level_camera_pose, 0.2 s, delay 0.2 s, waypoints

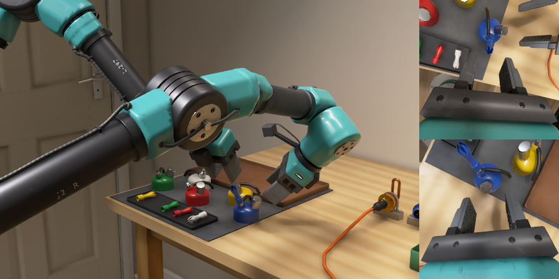R 137 431 1181, -61 73 31, 22 -22 95, 50. L 28 381 1158, 36 86 36, 79 -7 -61, 40. Camera 1366, 0 26 97, 100 1 0
R534608545439573531522478595050 L507595540536586536579493439040

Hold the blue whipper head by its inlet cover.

R533609546439573531523478595036 L508597541536586536579492439030
